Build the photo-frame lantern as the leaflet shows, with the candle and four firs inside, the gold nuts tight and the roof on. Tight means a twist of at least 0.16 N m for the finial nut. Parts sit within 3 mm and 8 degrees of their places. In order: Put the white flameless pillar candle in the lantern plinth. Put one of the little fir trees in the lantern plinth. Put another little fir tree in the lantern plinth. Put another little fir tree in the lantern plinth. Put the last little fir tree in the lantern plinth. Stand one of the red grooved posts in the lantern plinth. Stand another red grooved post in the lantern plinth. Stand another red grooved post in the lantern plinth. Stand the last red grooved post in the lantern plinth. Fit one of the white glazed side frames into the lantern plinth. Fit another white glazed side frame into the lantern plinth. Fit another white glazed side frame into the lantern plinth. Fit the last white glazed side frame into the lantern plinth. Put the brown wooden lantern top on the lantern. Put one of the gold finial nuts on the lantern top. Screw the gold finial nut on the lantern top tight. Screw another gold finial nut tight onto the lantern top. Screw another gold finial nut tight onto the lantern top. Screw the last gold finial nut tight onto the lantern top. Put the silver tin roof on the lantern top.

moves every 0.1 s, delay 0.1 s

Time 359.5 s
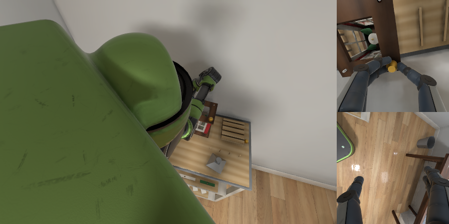C554 R602721188542591502590458503126t500425646i512574647m488574647e509654184 L546696417503600498420504560014t500517644i512488646m488482646e517641332 E568555

Li500515493
L500498499501502499500
hold
hold
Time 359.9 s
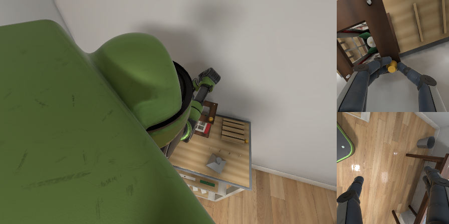C554 R602721188542591502590458503126t500425646i512574647m488574647e509654184 L547696417503600497427504568013t500517644i512489645m488483646e516642331 E568555

hold
Lt500489496i500508497m500510497
Lt500501500i500501500m500501500
Lt500502500i500499500m500499500
Lt500502500i500497500m500497500
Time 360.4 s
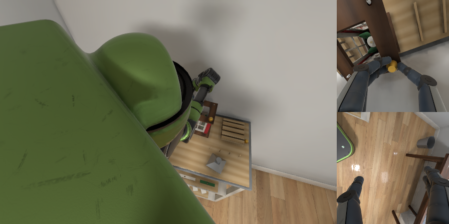C554 R602721188542591502590458503126t500425646i512574647m488574647e509654184 L547696417503600498427504569016t500518645i512488646m488482646e516643331 E568555

Lt500503500i500496500m500496500
Lt500507500i500488500m500492500
Lt500508500i500486500m500494500
Lt500505500
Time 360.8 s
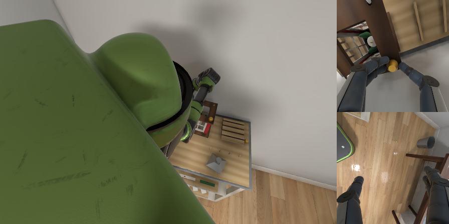C554 R602721188542591502590458503126t500425646i512574647m488574647e509654184 L547696417503600498428504569027t500523645i512481646m488476647e516643331 E568555

Lt500502501i500495501m500499500
L499499498
L499499498500490500500
L499498499500471500500i500501500
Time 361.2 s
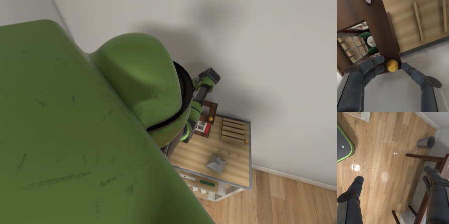C554 R602721188542591502590458503126t500425646i512574647m488574647e509654184 L547696417503600498427504569036t500527645i512473647m488474646e515643331 E568555

L500498499500453500500
L501499499500442500500
L501499498499448501500t500495500i500505500m500505500
L500499498499465501500
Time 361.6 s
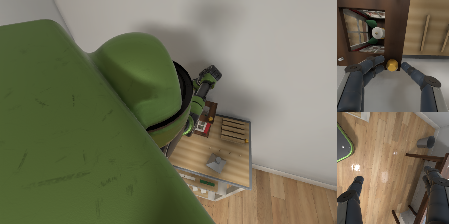C554 R602721188542591502590458503126t500425646i512574647m488574647e509654184 L547696417505600500404504528036t500527646i512474647m488474646e519639336 E568555

Lt500495500i500505500
Lt500495500i500505500m500505500
Lt500495500i500505500m500505500
Lt500495500i500505500m500505500
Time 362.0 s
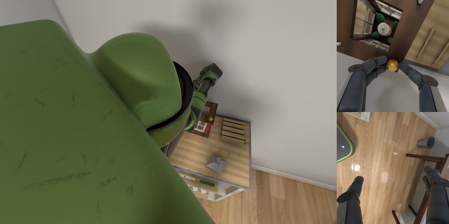C554 R602721187542591502590458503126t500425646i512574647m488574647e509654184 L547696417504600500400504506023t500521646i512480647m488480647e521635340 E568555

Lt500499500i500505500m500505500
Li500505500m500500499
L500499498500505500500i500505500
L499499498500515500500t500494498i500503499m500504499
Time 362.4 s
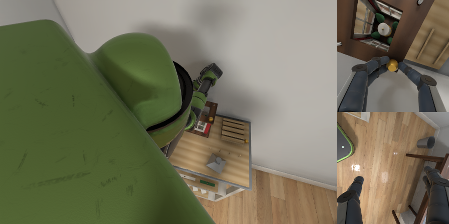C554 R602721188542591502590458503126t500425646i512574647m488574647e509654184 L547696417504600500400504506019t500520646i512485647m488482647e521635340 E568555

L498499499500524500500t500485494i500509496m500511497
L498499499501529500500t500484494i500509496m500512497
L499499500501526500500t500483493i500511495m500513495
L500499499501517500500t500482493i500512495m500515495
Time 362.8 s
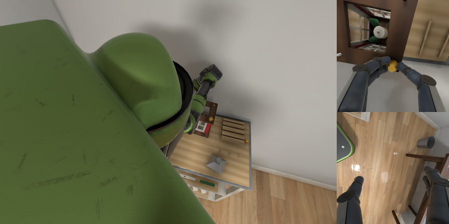C554 R602721188542591502590458503126t500425646i512574647m488574647e509654184 L547696417504600499405504529015t500517645i512486646m488483646e520637338 E568555

Lt500480491i500514494m500517493
Lt500478489i500515493m500519492
L500498499500502500500t500477489i500516493m500520492
hold
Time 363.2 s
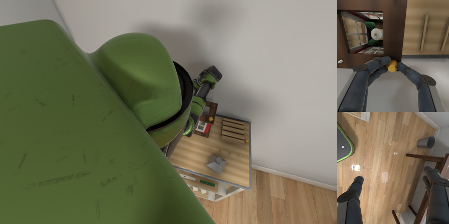C554 R602721188542591502590458503126t500425646i512574647m488574647e509654184 L547696417503600499408504539014t500516645i512487646m488483646e519639335 E568555

hold
hold
L500498499500510500500
L500498499500520500500
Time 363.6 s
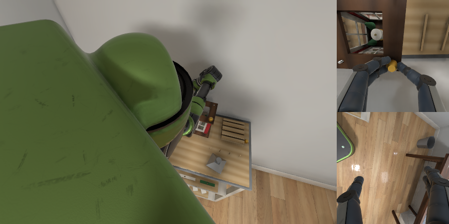C554 R602721188542591502590458503126t500425646i512574647m488574647e509654184 L547696417503600499408504540014t500516645i512487646m488483646e519639335 E568555

L500498499500528500500
L500498499501530500500
L500498499501523500500
hold
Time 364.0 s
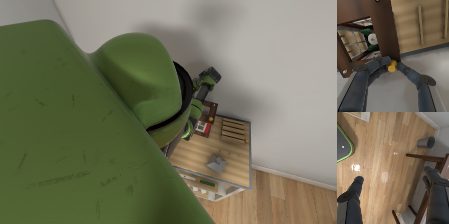C554 R602721187542591502590458503126t500425646i512574647m488574647e509654184 L547696417503600498422504563014t500516645i512487646m488483646e517641332 E568555

hold
hold
hold
L499498498500507500500
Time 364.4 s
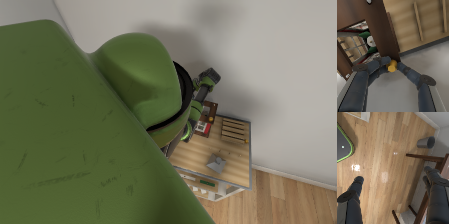C554 R602721187542591502590458503126t500425646i512574647m488574647e509654184 L547696418503600498427504569014t500516645i512487646m488483646e516642331 E568555

L499498499500514500500
L499498499500520500500
L500498499500522500500
L500498498501517500500t500478490m500521491
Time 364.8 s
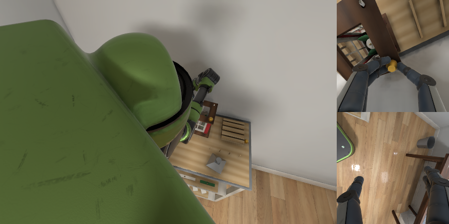C554 R602721187542591502590458503126t500425646i512574647m488574647e509654184 L547696418503600497437504578014t500516645i512487646m488483646e515643330 E568555

hold
hold
hold
L499498498500501500500
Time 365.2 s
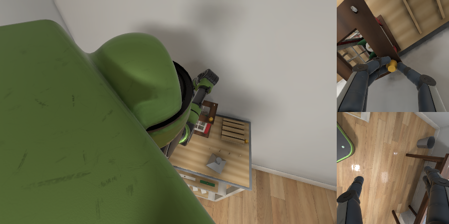C554 R602721187542591502590458503126t500425646i512574647m488574647e509654184 L547696418502600498446503584014t500516645i512487646m488483646e514644328 E568555

hold
L499498498500505500500
L499498499500511500500
L500498499500517500500
L500498499500521500500
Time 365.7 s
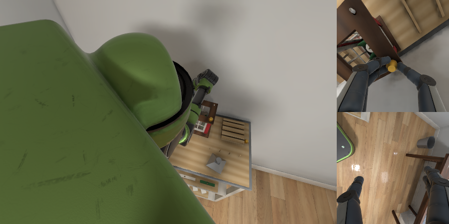C554 R602721187542591502590458503126t500425646i512574647m488574647e509654184 L547696418502600497450504587014t500516645i512487646m488483646e513645328 E568555

L500498498500519500500
L500498498501514500500
hold
hold
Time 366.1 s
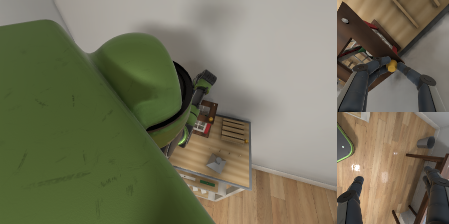C554 R602721187542591502590458503126t500425646i512574647m488574647e509654184 L547696418501600497466504594014t500516645i512487646m488483646e512646326 E568555

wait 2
Lt500489496i500508497m500511496
Lt500499500i500499500m500501500
Lt500501500i500498500m500499500
Lt500502500i500497500m500498500
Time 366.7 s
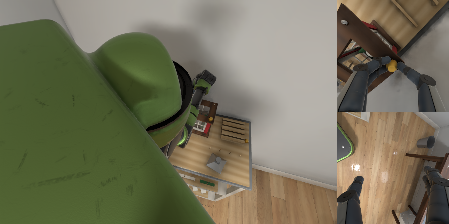C554 R602721188542591502590458503126t500425646i512574647m488574647e509654184 L547696418501600497468503595016t500517645i512487646m488482646e512646326 E568555

L500499499t500503500i500496500m500497500
Lt500508499i500489500m500492499
Lt500510500i500489501m500492500
Lt500507500m500495500
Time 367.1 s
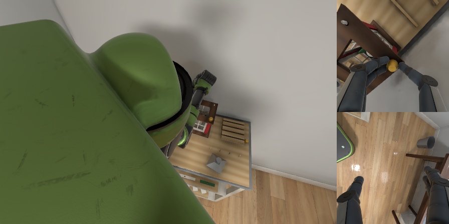C554 R602721188542591502590458503126t500425646i512574647m488574647e509654184 L547696418501600497469503595024t500522645i512482646m488479646e512646326 E568555

hold
Li500498500
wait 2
L499493499
L499484498
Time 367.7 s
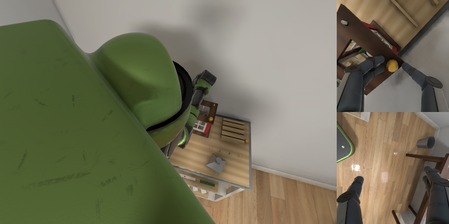C554 R602721188542591502590458503126t500425646i512574647m488574647e509654184 L547696418501600497469503595038t500528645i512473647m488474646e512646326 E568555

L493478495500496500500
L481480488499489499500
L466490479499483499500
L453501472499479500500
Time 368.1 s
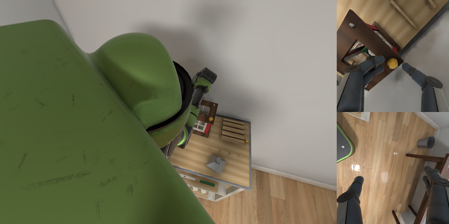C554 R602721188542591502590458503126t500425646i512574647m488574647e509654184 L545691417502600497465503594038t500528645i512473647m488474646e511646326 E568555

L445511469500478500500
L442518468500478500500
L441524468500478500500
L443527467500478501500
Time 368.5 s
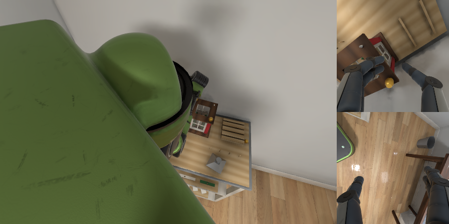C554 R602721188542591502590458503126t500425646i512574647m488574647e509654184 L530693408503600497445504583038t500528645i512473647m488474646e504651317 E568555

L443529467500478501500
L444530468500478501500
L443530468500478501500
L444531468500478500500
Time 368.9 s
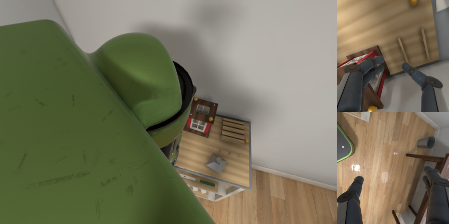C554 R603721188542591502590458503126t500425646i512574647m488574647e509654184 L512702399503600498427504568038t500528645i512473647m488474646e497655306 E568555

L444531468500479500500
L444532468500479500500
L445532468499479501500
L447534469499480501500
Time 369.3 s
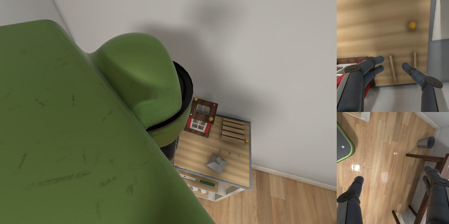C554 R603721188542591502590458503126t500425646i512574647m488574647e509654185 L495712389504600499413504549038t500528645i512473647m488474646e493656296 E568555

L452534472500482501500
L458535475500484501500
L467533480500486501500
L476532486500487500500
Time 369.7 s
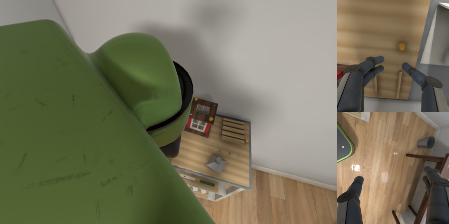C554 R603721188542591502590458503126t500425646i512574647m488574647e509654185 L479723381504600499405504530038t500528645i512473647m488474646e492657290 E568555

L485526491500490500500
hold
hold
hold
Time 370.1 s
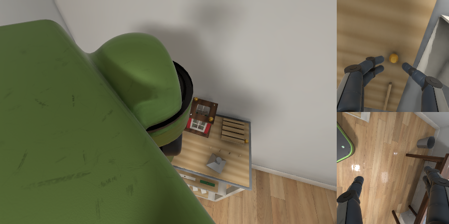C554 R603721188542591502590458503126t500425646i512574647m488574647e509654185 L473732377504600499402504518038t500528645i512473647m488474646e492657290 E568555

hold
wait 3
L500502500
hold
hold
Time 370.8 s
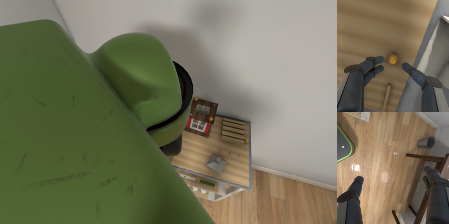C554 R603721188542591502590458503126t500425646i512574647m488574647e509654185 L473733377504600500402504518038t500528645i512473647m488474646e492657290 E568555

L500500500
hold
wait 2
L499506500
L499513500
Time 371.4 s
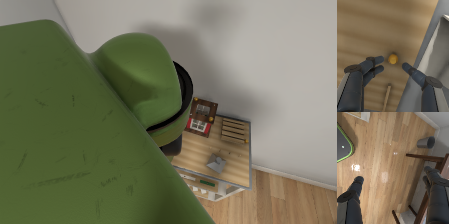C554 R603721188542591502590458503126t500425646i512574647m488574647e509654185 L473733377504600500402504518038t500528645i512473647m488474646e492657290 E568555

L498518499500500501500
L499518499
L499515499
L499512499
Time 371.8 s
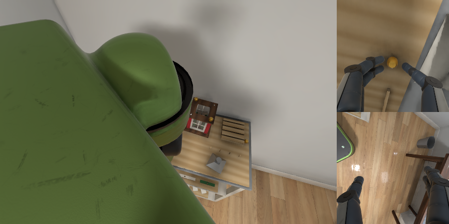C554 R603721188542591502590458503126t500425646i512574647m488574647e509654185 L473738377503600499402503518038t500528645i512473647m488474646e492657292 E568555

L499508499
hold
hold
Lt500496500i500504500m500504500
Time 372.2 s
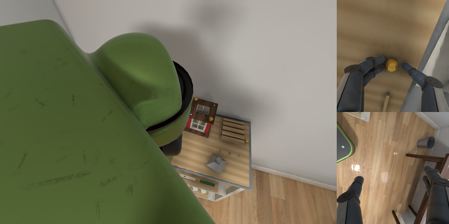C554 R603721188542591502590458503126t500425646i512574647m488574647e509654185 L473741377503600499402503518038t500528645i512473647m488474646e492657293 E568555

Li500505500m500505500
Lt500496500i500505500
Lt500496500i500505500m500505500
Lt500496500i500505500m500505500
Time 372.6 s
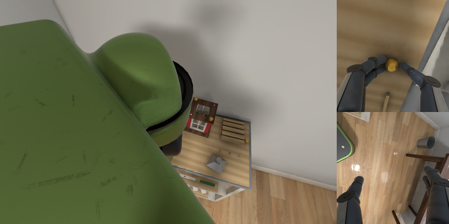C554 R603721188542591502590458503126t500425646i512574647m488574647e509654185 L473741377503600499402503518029t500524645i512478647m488478646e492657293 E568555

Lt500496500i500505500
Lt500496500i500505500m500505500
Lt500496500i500505500m500505500
Lt500496500i500505500
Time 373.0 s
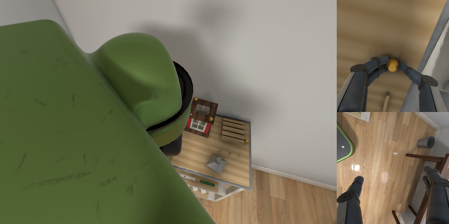C554 R603721188542591502590458503126t500425646i512574647m488574647e509654185 L473741377503600499402503518020t500520645i512483647m488483647e492657293 E568555

Lt500499499i500502499m500501499
Lt500494498i500505498m500504498
Lt500489496i500508497m500508497
Lt500487495i500509496m500509497
Li500510496m500509497
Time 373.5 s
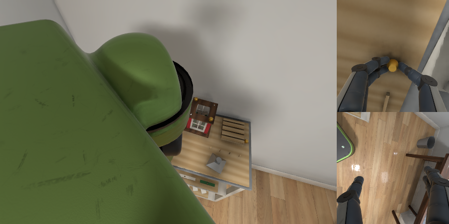C554 R603721188542591502590458503126t500425646i512574647m488574647e509654185 L473741377503600499402503518017t500519645i512484647m488484646e492657293 E568555

Lm500510497
hold
Lt500489496
hold
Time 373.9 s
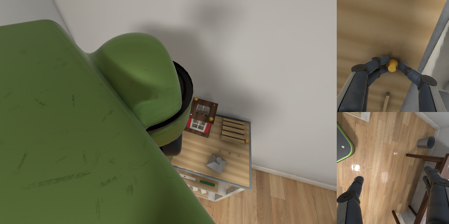C554 R603721188542591502590458503126t500425646i512574647m488574647e509654185 L473741377503600499402503518016t500518644i512484646m488484646e492657293 E568555

hold
L500490500
L500479500
L502465500
L505455500
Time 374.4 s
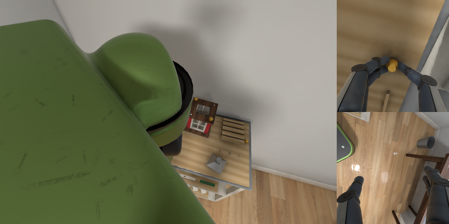C554 R603721188542591502590458503126t500425646i512574647m488574647e509654185 L473739377503600500402503518016t500518644i512484646m488484646e492657292 E568555

L511446502
L517440504
L527438507
L535440510
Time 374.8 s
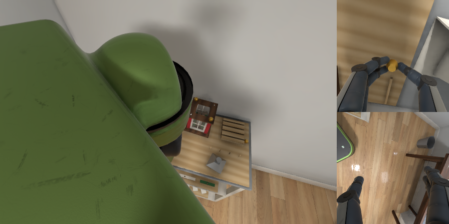C554 R603721188542591502590457503126t500425646i512574647m488574647e509654185 L475724378503600500402503518016t500518644i512485646m488484646e492657290 E568555

L544446513500501499500
L551452515
L557459516501501499500
L560465518
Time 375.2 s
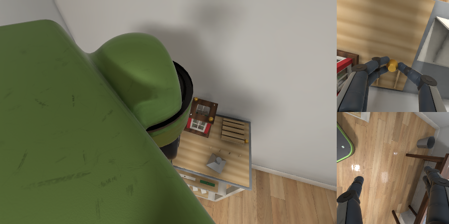C554 R603721188542591502590457503126t500425646i512574647m488574647e509654185 L488706382503600500402503519016t500518644i512485646m488484646e493657293 E568555

L563471518501501499500
L565475519501502499500
L566478519502502499500
L567480519502503498500
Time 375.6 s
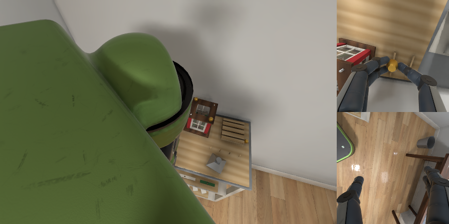C554 R603721188542591502590458503126t500425646i512574647m488574647e509654185 L507696388503600502402503520016t500518644i512485646m488484646e497655303 E568555

L567482519503503498500
L568484519503503498500
L568487519
L569489518502502498500
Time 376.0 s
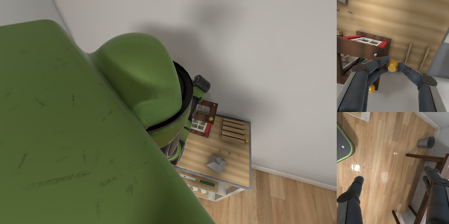C554 R602721188542591502590458503126t500425646i512574647m488574647e509654184 L528691394504600504403503523016t500518644i512485646m488484646e505652313 E568555

L569491518
L568492518
L565495517500500500500
L561496516499499500500
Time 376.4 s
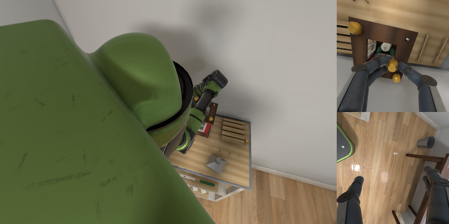C554 R602721188542591502590458503126t500425646i512574647m488574647e509654184 L550688400505600506403504524016t500518644i512485646m488484646e516647323 E568555

L554498514498498501500
L547499512497497501500
L537501510496496501500
L528503507496495501500
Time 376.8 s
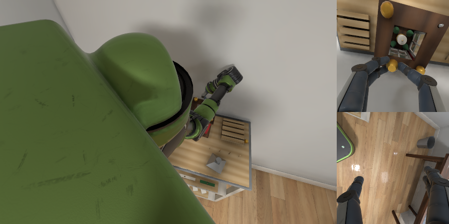C554 R602721188542591502590458503126t500425646i512574647m488574647e508654184 L568688405504600504403503523016t500518644i512485646m488484646e528637332 E568555

L517502504
L509501501498497500500
hold
L500499499
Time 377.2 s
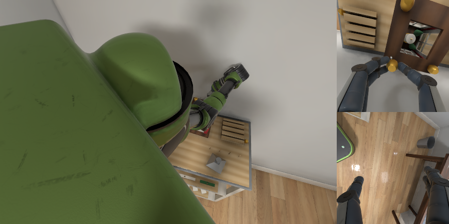C554 R602721187542591502590458503126t500425646i512574647m488574647e508653184 L575689407503600500402502518016t500518644i512485646m488484646e535629338 E568555

hold
hold
L500504499501501500500
L500510498502500500500t500490497m500511496
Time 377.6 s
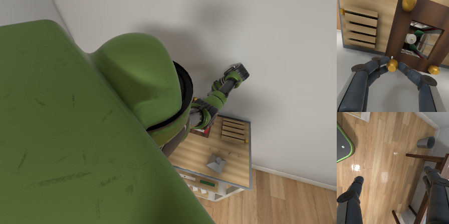C554 R602721188542591502590458503126t500425646i512574647m488574647e508654184 L576689407503600499402503517016t500518644i512485646m488484646e535628339 E568555

L500513498
L500513498502500500500
L500510498
L499508498
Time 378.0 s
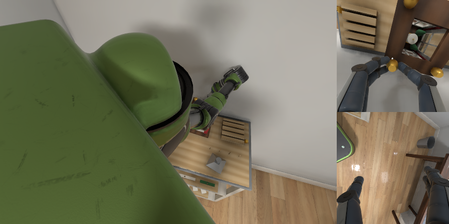C554 R602721188542591502590458503126t500425646i512574647m488574647e508654184 L576692407503600501402503518016t500518645i512485646m488485646e535629338 E568555

L499506499501500500500
L499505499
L499504499
L499504498
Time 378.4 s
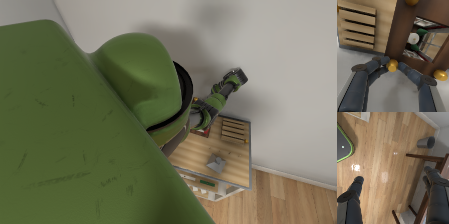C554 R602721188542591502590458503126t500425646i512574647m488574647e508654184 L576695407503600502402502518016t500518645i512485646m488485646e535629338 E568555

L499504499
L499504499
hold
hold
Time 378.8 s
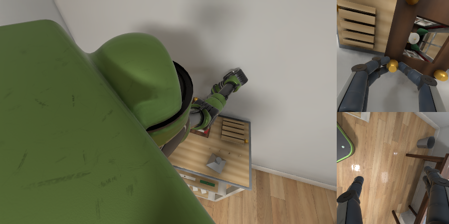C554 R602721188542591502590457503126t500425646i512574647m488574647e509654185 L576695408503600503402502518016t500518645i512486646m488485646e536628339 E568555

hold
Lt500492497i500506498
Lm500507498
hold
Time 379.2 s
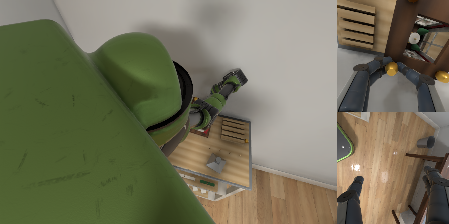C554 R602721187542591502590458503126t500425646i512574647m488574647e508654184 L576696407503600502402502518007t500514644i512490644m488489645e535628338 E568555

L498497497
Li500506498
hold
hold
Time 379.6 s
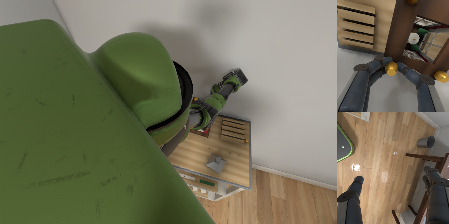C554 R602721188542591502590458503126t500425646i512574647m488574647e509654184 L576696407503600502402502518007t500514644i512490644m488489645e535629338 E568555

hold
L497497499499524500500
L495495500497549500500t500495499i500504499m500505498
L496495501497570500500t500496499i500503499m500504498
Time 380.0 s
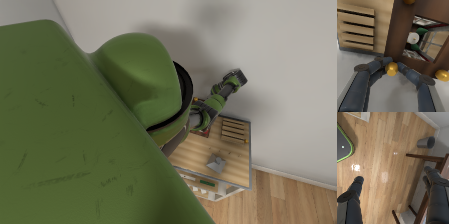C554 R602721188542591502590458503126t500425646i512574647m488574647e508654184 L576696407503600501404503528007t500514644i512491644m488489645e535630337 E568555

L497496502499579500500t500498500m500503499
L500498502501581500500t500498500i500502500m500502500
L502499502502582500500t500499500i500501500m500501500
L503500500502582500500t500499500m500501500
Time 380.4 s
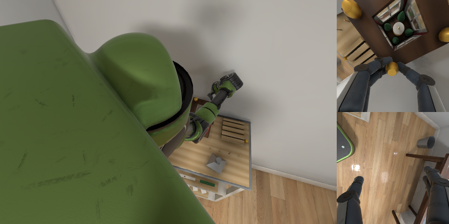C554 R602721188542591502590458503126t500425646i512574647m488574647e509654184 L575695408502600495456505590008t500515645i512490645m488489646e527639329 E568555

L503500499502574499500t500499500i500501500m500501500
L501499500502532499500t500499500i500501500m500501500
L500497501501485499500t500501500i500499500m500499500
L498496500501445499500t500502500i500498500m500498500
